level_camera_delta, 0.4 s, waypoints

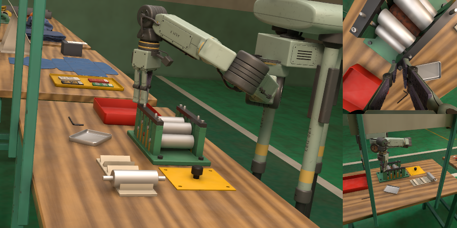R -45 340 1711, 0 100 0, -52 0 -86, 14. Base. Camera 474, 3 22 98, 99 -13 0

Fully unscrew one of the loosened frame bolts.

R500501500500426499493 B500500500
